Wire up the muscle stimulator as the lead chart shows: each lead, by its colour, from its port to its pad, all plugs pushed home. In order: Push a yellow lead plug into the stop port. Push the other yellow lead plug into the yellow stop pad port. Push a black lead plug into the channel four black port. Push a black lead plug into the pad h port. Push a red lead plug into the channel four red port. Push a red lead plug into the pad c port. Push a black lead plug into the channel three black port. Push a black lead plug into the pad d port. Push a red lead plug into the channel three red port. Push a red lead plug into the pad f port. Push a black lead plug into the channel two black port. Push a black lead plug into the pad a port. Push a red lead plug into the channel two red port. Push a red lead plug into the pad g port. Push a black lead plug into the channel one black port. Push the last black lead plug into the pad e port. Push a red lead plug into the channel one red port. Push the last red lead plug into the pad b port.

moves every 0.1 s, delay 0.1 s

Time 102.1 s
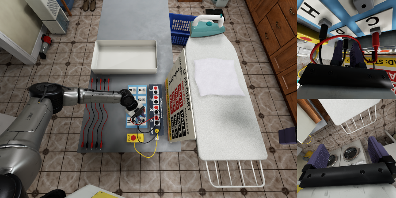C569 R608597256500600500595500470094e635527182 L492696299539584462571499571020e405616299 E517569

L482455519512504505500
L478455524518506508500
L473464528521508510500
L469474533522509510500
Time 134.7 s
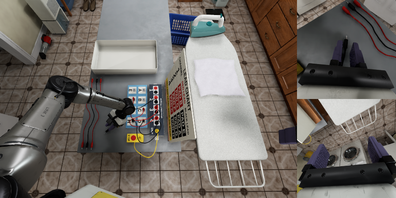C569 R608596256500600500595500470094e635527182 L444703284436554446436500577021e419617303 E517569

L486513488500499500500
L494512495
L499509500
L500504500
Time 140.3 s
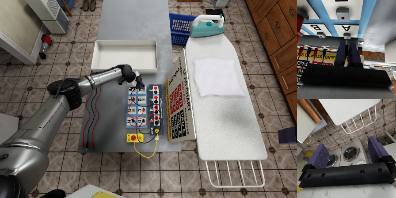C569 R608597256500600500595500470094e635527182 L494700349553583485525501597011e424620302 E517569

L500501500
L499503500
L500504500
L500505500
L500507500
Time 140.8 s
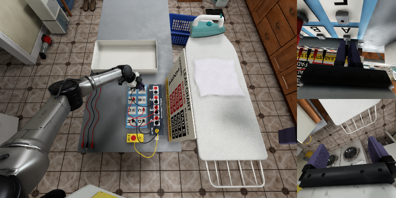C569 R608597256500600500595500470094e635527182 L494702349553583485526501597011e425621302 E517569

L500508499501500500500
L500510499
L500512499
L500510499
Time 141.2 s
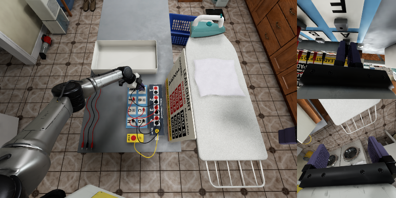C569 R608597256500600500595500470094e635527182 L494705349554583486526500597011e427623301 E517569

L500506499
L500502499
L500499499
hold
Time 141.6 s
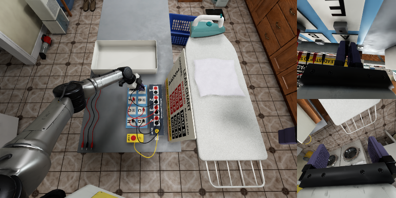C569 R608597256500600500595500470094e635527182 L494705349553584486525500597011e427623301 E517569

L500499500
hold
hold
L500499500499500500514
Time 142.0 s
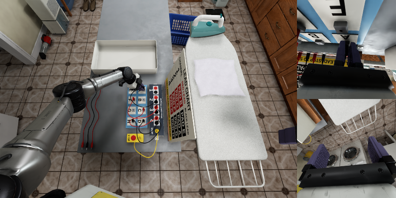C569 R608597256500600500595500470094e635527182 L494705349553584486525500597011e427623301 E517569

L500499500499500500510
hold
hold
hold
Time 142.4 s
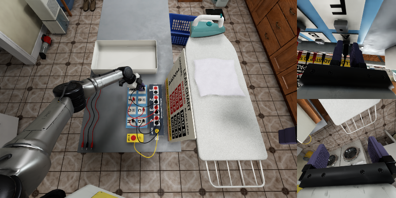C569 R608597256500600500595500470094e635527182 L494705349553584486525501597025e427623301 E517569

hold
L498495500
L494486501e484489504
L488474504501501501500
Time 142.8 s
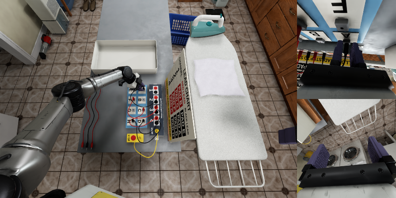C569 R608597256500600500595500470094e635527182 L493702349553584486525501597021e424621302 E517569

L483464505503502502500
L480459505507505505500
L477458506512509510500
L474461508517512513500e471461509
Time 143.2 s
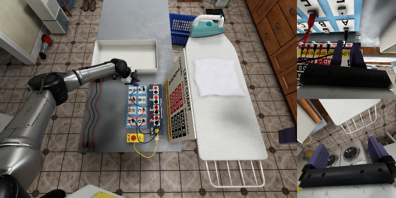C569 R608597256500600500595500470094e635527182 L484685352545589492533492594021e409609305 E517569

L470467508518513514500
L465476507518513515500
L463486506519513515500
L462494505519513515500
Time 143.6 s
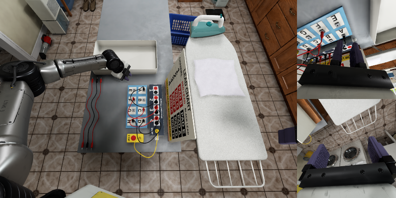C569 R608597256500600500595500470094e635527182 L469674355524596513554476580021e398596306 E517569

L463499503518513515500
L464502503519513515500
L465505503519513515500
L465507502518513515500
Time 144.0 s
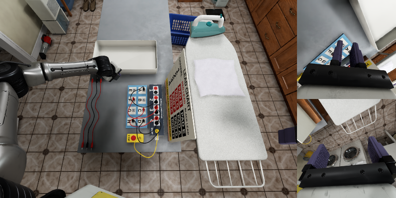C569 R608597256500600500595500470094e635527182 L453674357507593537575470559021e388593301 E517569

L466508503518513515500
L467510503519513514500
L468512502519513514500
L469514503519512514500
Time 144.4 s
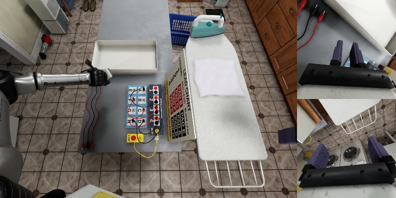C569 R608597256500600500595500470094e635527182 L438679358498579561591475535021e382595296 E517569

L469516505518512514500
L470520505518512514500e496512491
L473525506518512514500
L478527507516512513500
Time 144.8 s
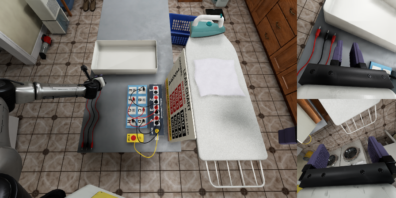C569 R608597256500600500595500470094e635527182 L425688360496559581599489512021e380601291 E517569

L484528506514510511500
L489526505510507507500
L494523503505503503500
L497517502
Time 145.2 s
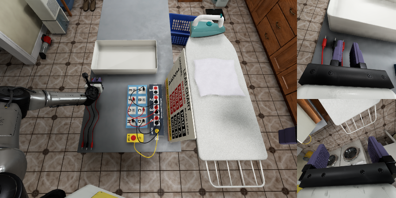C569 R608597256500600500595500470094e635527182 L420699362500545589600500500021e385611290 E517569

L499512501
L500506501
hold
L500500500
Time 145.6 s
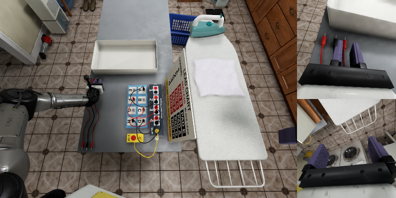C569 R608597256500600500595500470094e635527182 L419702363500545589600500501021e387614289 E517569

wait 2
L499505511500500500497
L498511520
L500513516500499500500
L500512506
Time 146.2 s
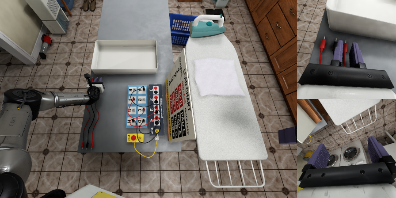C569 R608597256500600500595500470094e635527182 L419705368500545589600500501018e393617291 E517569

L499509501
L500504501
L500502501
L500501500
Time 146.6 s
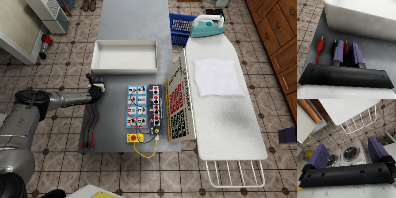C569 R608597256500600500595500470094e635527182 L419709369499545589600500501018e395619291 E517569

hold
L500501500500500500482
hold
hold
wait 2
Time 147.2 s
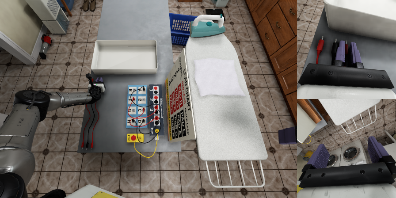C569 R608597256500600500595500470094e635527182 L419709369499545589600500502010e395619291 E517569

hold
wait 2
L503491499498500499500
L506480498496499499500
L511471498493497497500e483472508
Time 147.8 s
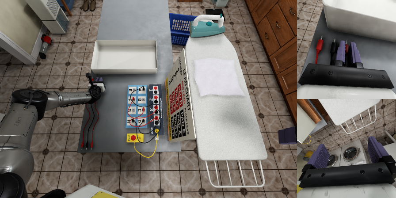C569 R608597256500600500595500470094e635527182 L420704369498548588600499502010e391615291 E517569

L520467495490496495500e485468510
L530465492486494494500
L537466488483493493500
L541468487482493492500
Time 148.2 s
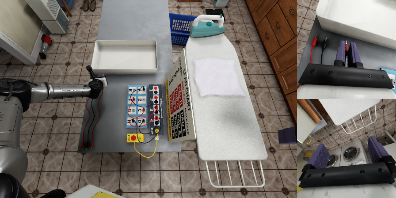C569 R608597256500600500595500470094e635527182 L432690365496565576599492512010e386602296 E517569

L543472486481493492500
L545475485479492491500
L547478484479491491500
L549481484478491491500e523486519
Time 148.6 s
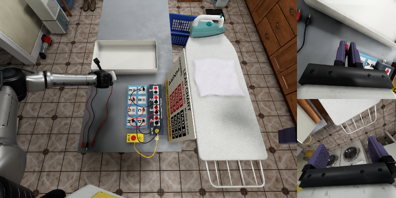C569 R608597256500600500595500470094e635527182 L451678358498585553595485527010e391594303 E517569

L550484483477492491500e527489519
L551487483478491490500e528495516
L553490481478491490500
L554493480477491490500
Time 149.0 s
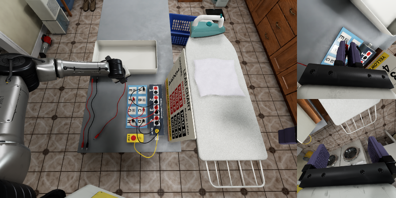C569 R608597256500600500595500470094e635527182 L474673350507597522588484545010e403592310 E517569

L555495480477491490500
L556500479478491491500
L556506479479491491500
L553517480480492491500
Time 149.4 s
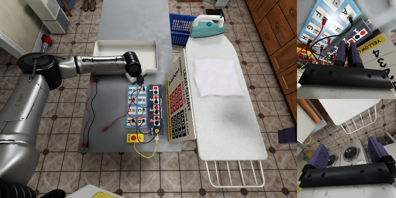C569 R608597256500600500595500470094e635527182 L498673341520598491578490561010e420598313 E517569

L546528482481493491500e541529495
L533536486485494493500
L519537492489495495500
L508532496493496497500
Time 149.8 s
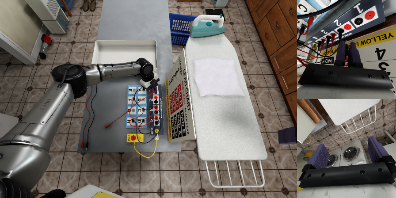C569 R608597256500600500595500470094e635527182 L514687334531590469572499570010e436611309 E517569

L503525499497498498500
L500516501
L500509500
L499504501
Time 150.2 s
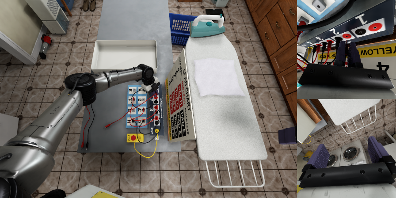C569 R608597256500600500595500470094e635527182 L515695334534588468570499571010e440617306 E517569

hold
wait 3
L500501500
L499503500
L499505500
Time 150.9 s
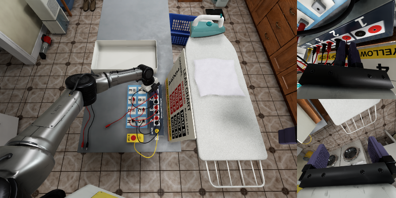C569 R608597256500600500595500470094e635527182 L514695334533589468571499571010e441617306 E517569

L500505500
L501506500
L500508500
L500511500
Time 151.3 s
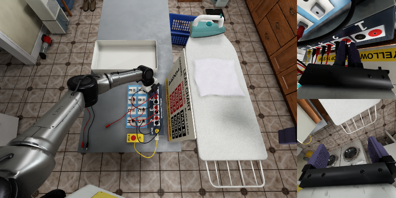C569 R608597256500600500595500470094e635527182 L514698334533588467571499571010e442618305 E517569

L500512500
L500509500
hold
L500502500
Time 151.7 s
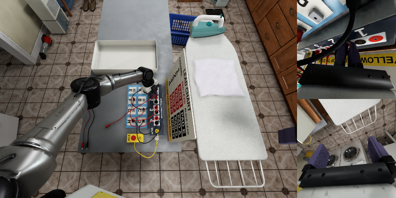C569 R608597256500600500595500470094e635527182 L514700334534588467571500571010e444620304 E517569

L500500500
L500499500
hold
hold
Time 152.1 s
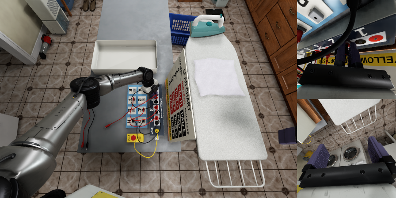C569 R608597256500600500595500470094e635527182 L514700334533589468570499571010e443619304 E517569

hold
L500499500500500500514
L500499500500500500511
hold
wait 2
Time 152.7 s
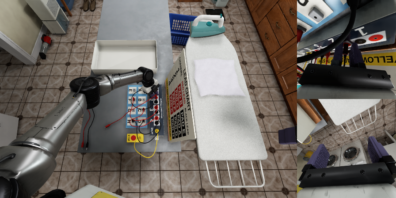C569 R608597256500600500595500470094e635527182 L514700334533589468570499571022e443619304 E517569

hold
L498495502
L495485505e490489508
L490472509500498501500
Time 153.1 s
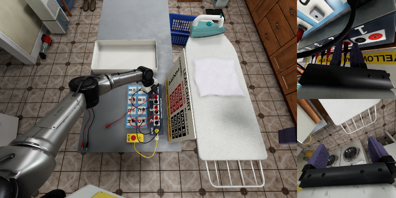C569 R608597256500600500595500470094e635527182 L513697335533589468571499571021e441617306 E517569

L486461511499496503500
L481456509497491507500
L477454506495485511500
L471461498494481515500e470468510
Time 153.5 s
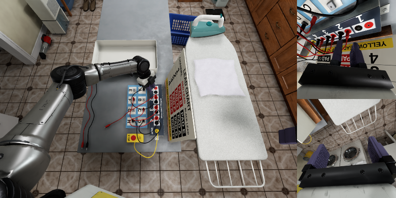C569 R608597256500600500595500470094e635527182 L505678339529591469559509580021e429606311 E517569

L464472487494480518500
L461485478494481520500
L461497471494482521500
L464504467494483523500
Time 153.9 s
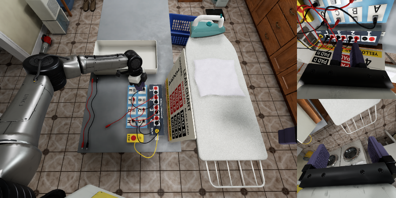C569 R608597256500600500595500470094e635527182 L489670330511594468528528592021e416597312 E517569

L465507466494484524500
L466509467494485525500e494496500
L466511467495486526500
L468513468497487527500
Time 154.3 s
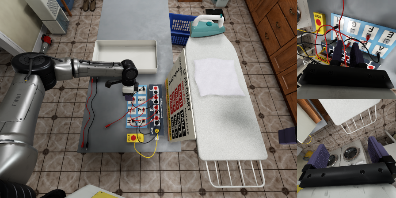C569 R608597256500600500595500470094e635527182 L474674316484590460493539592021e411595312 E517569

L468515467498489528500
L469516468499490528500
L469518470501491528500
L468523472502492529500e513515498
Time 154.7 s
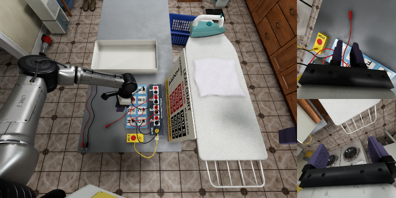C569 R608596256500600500595500470094e635527182 L460680302455577455463530588021e413599311 E517569

L468528473504493529500e516519496
L472530478505494526500e516523494
L477531483505495521500
L484528489504497515500
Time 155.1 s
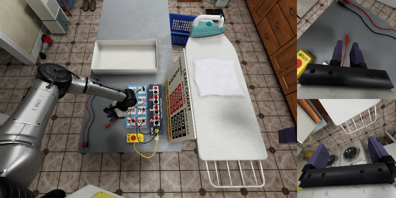C569 R608597256500600500595500470094e635527182 L447694292433558454447506585021e420609308 E517569

L490524493502499508500
L495519496
L498513499501500500500
L500507500
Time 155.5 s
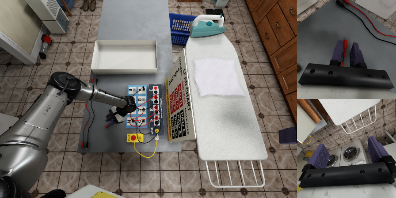C569 R608596256500600500595500470094e635527182 L444702290429554455446500584021e424615306 E517569

hold
hold
hold
hold
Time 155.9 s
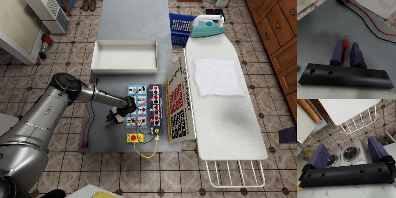C569 R608596256500600500595500470094e635527182 L444703290429555455446500584021e424615305 E517569

L491505495500501500500
L482510490500502500500
L484513491
L493512496500501500500
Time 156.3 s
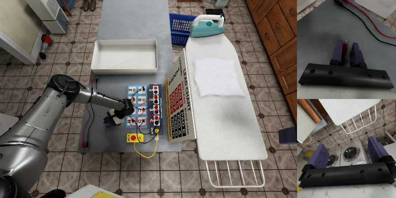C569 R607597256500600500595500470094e635527182 L439706287429554456447500585021e421617304 E517569

L500508499
L501505499
hold
hold
